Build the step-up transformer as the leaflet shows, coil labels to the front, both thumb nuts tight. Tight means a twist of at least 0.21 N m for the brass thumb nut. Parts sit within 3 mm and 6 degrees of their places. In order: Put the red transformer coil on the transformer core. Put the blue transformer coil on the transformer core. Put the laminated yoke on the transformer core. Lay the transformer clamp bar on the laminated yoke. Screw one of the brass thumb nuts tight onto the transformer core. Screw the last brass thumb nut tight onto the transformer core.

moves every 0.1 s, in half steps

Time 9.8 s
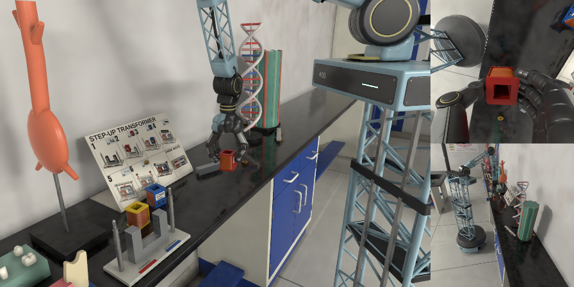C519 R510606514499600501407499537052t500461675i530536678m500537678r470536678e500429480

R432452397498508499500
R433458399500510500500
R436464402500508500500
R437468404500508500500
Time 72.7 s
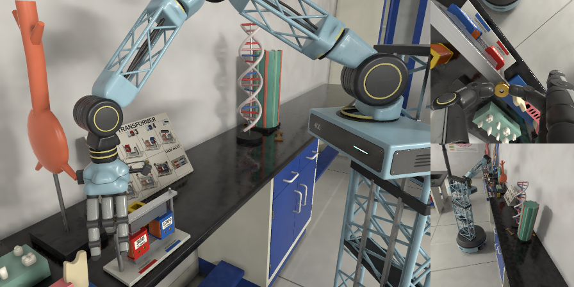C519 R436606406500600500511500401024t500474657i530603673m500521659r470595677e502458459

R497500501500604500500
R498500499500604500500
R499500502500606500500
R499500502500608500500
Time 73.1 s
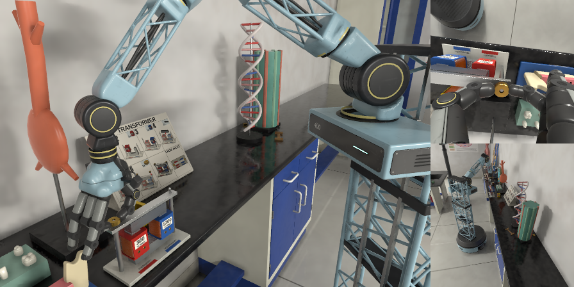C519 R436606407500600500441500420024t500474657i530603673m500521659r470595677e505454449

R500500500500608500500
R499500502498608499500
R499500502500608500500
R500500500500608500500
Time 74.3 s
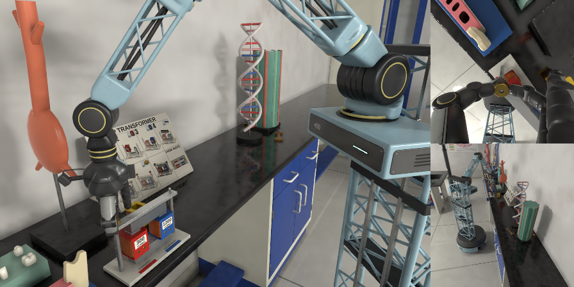C519 R436606407500600500484500599024t500475657i530603673m500521659r470595677e514452416

R501500498502526501500
hold
hold
R500502500500500500500t500503499i500504498m500494499
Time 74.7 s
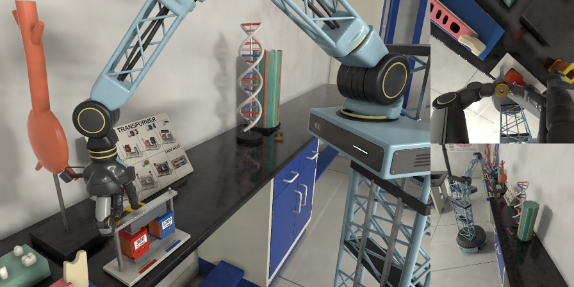C519 R436606407500600500496500600024t500475657i530603673m500521659r470595677e515453414

R500502500500498500500t500501500i500501499m500498500
R500500500500492500500t500499500i500499500m500500499
R500500500500484500500i500499501m500501500
R499502502500462500500t500499500i500496502
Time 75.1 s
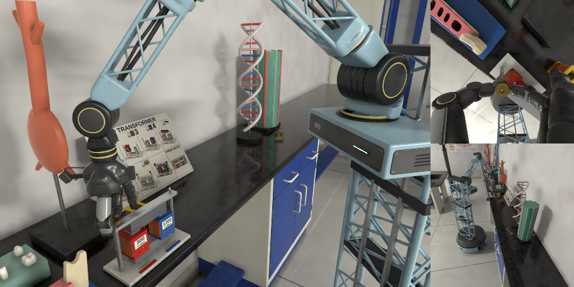C519 R436606407500600500491500600026t500474657i530603673m500523660r470595677e515452415

R499500502500438500500t500498500m500501500
R500500500500414500500t500496500i500501500m500504500r500504498
R500498500500398500500t500495500i500502499m500505500e484494560
R500498500500390500500
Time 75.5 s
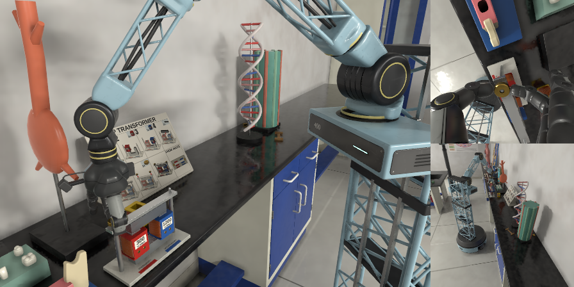C519 R436607407500600501439499580032t500471657i530603674m500526660r470597675e512452423

R497498501500388500500t500499500i500511493m500502500r500512493
R500498500500390500500i500514490r500516490
R500498500500390500500i500516488r500519488
R500498500500390500500t500500501i500510492r500516489
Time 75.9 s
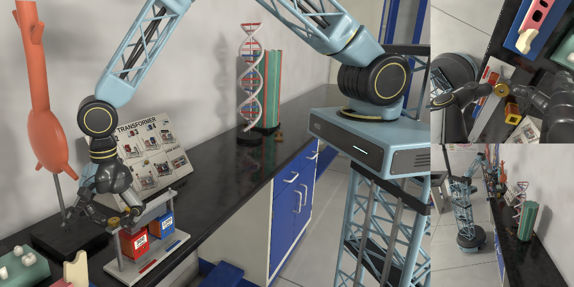C519 R436606407499600500401499513036t500469657i530613667m500528660r470613666e509451434

R500500500501390498500r500511492
R500500500501390498500i500506495
R500500500501392498500i500505496r500502498
R500500500500394500500i500505496
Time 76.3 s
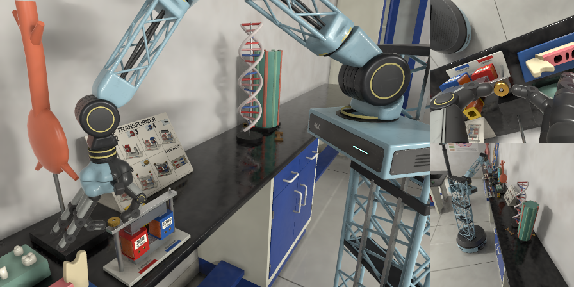C519 R436606407500600501421500439036t500469658i530619662m500528660r470623658e506453445

R503500499500394500500r500502498
R503500499500394500500i500504496
R502498501500396500500
R499500502501398498500e486524557
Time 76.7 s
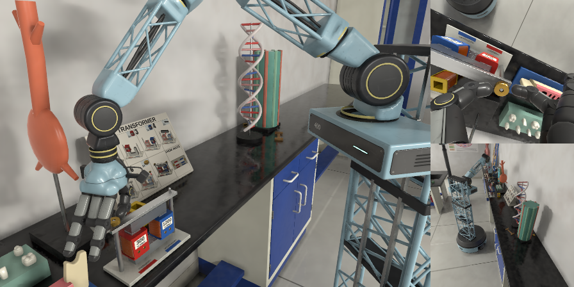C519 R436606406499600500485500401036t500469658i530623658m500528660r470622659e504456455

R500500500501398498500
R500500500500398500500r500503497
R502498501500400500500
R502500501500400500500
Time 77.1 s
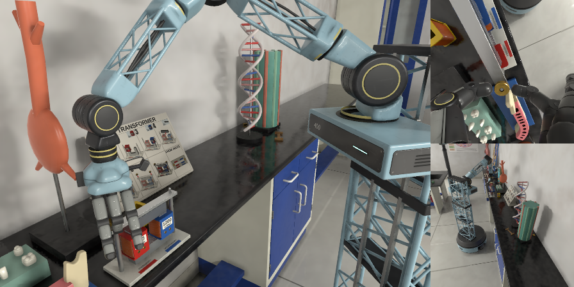C519 R436606407500600500554500416036t500469658i530624657m500528660r470622659e501461465

R500500500500402500500
R500502500500404500500
R502500501500406500500
R502500501500408500500e490532543
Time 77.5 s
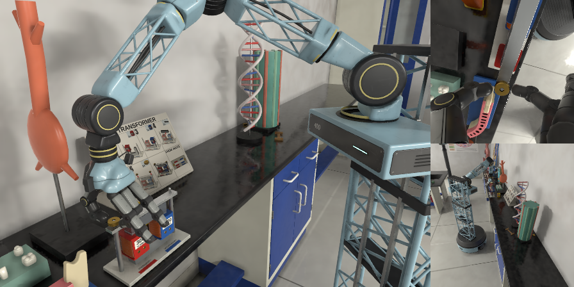C519 R436606406500600500596500471036t500469658i530624657m500528660r470622659e499466474

R499500502500432500500r500504496
R499500502
R501500498500494500500
hold
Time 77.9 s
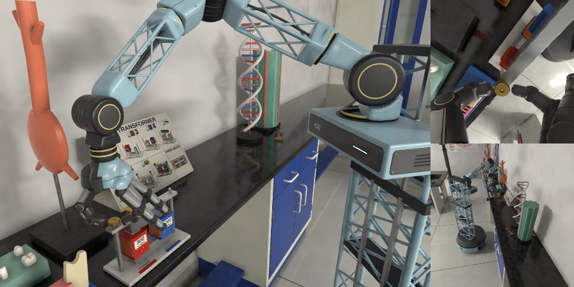C519 R436606407500600500600500501036t500469658i530624657m500528660r470622659e498469478

Rt500501500r500502498
Rt500505500m500496500
Rm500495500
R503498499t500505500r500503497
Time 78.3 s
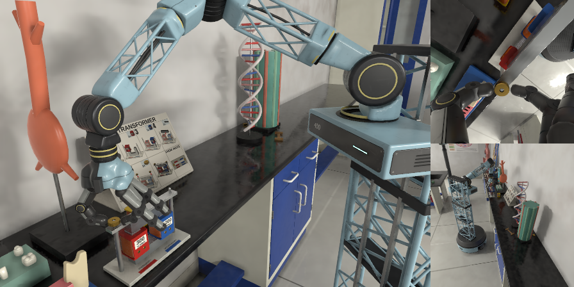C519 R436606407500600500600500500030t500472658i530624657m500525660r470621660e498469478

R502498501500502500500m500495500
R502500501500516500500t500498500m500495500
R500500500500534500500m500499500
R501500498500558500500t500502498i500499501m500497498r500503497
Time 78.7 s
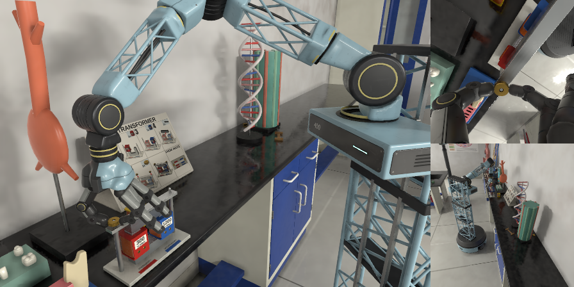C519 R436606407500600500599500489027t500472658i530624657m500522660r470620661e499468476

R500500500500580500500t500506497i500494505m500494496r500500499
R501500498500594500500t500508497i500493506m500489495r500496503
R499498497500598500500i500492506r500494505
R498498499500598500500t500507497i500492506m500489495r500495504e509476463
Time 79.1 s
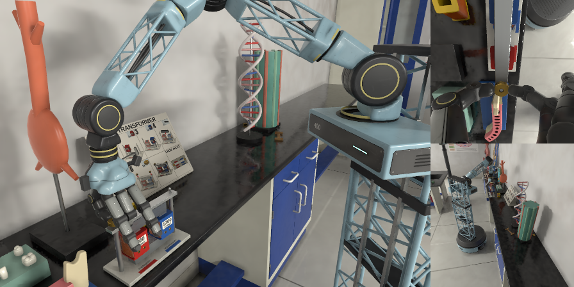C519 R436606407500600500575500433024t500473657i530618662m500521659r470613667e500462468

R500498500500598500500i500492506m500489496r500496502
R500500500500600500500i500492505r500497502
R500498500500602500500i500492505r500498502
R498498499500602500500i500492505r500494504
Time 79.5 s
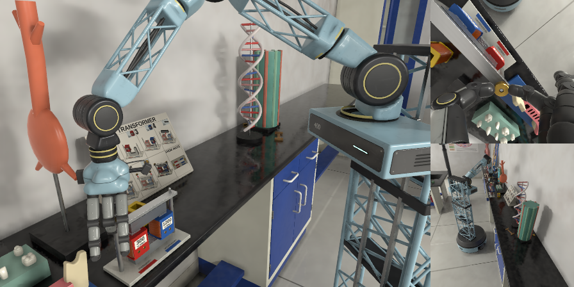C519 R436606406500600500513500401024t500474657i530608669m500521659r470610669e503458460

R499500502500602500500i500492505r500497502
R499500502500604500500i500492505r500499500
R499500502500606500500i500492504
R499500502500606500500
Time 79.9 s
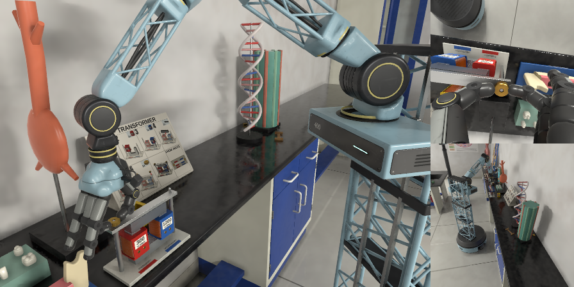C519 R436606406500600500442500418024t500474657i530599675m500521660r470602674e505454449

R499498502500608500500
R499500502500608500500e512490454
R501500503500608500500
R501500503500608500500
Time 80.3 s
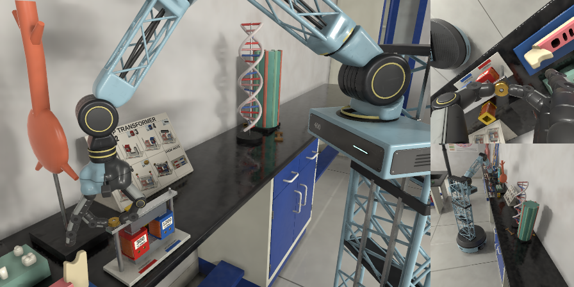C519 R436606407500600500402500482024t500474657i530596676m500521660r470601674e508452439

R502500501500610500500
R502500501500610500500
R502500501500608500500
R502500501500608500500
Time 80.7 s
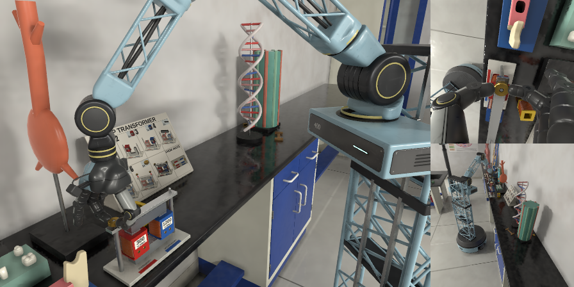C519 R436606407500600500417500556024t500474657i530596676m500521660r470601674e511451428

R502500501500608500500
R502500501500610500500
R503500499500608500500
R503500499502578501500
